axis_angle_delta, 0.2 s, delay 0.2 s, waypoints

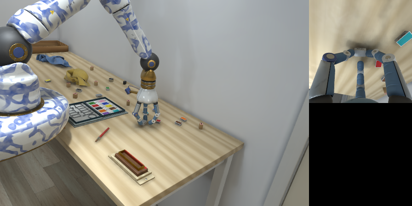R 528 -78 24, 2 -5 -100, 100 -9 2, 30, tips 0 -25 146, 19 12 146, -18 11 145. Base. Camera -121 -761 517, 65 65 -40, 74 -67 12

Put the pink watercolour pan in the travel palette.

position: 0.2 -0.8 1.4; rotation: -0.82 -0.42 0.38 16.7; gripper: 2.7; thumb: 0.0 0.2 -0.1; index: -0.2 -0.2 -0.1; middle: 0.0 0.0 0.0
base: 0.0 0.0 0.0
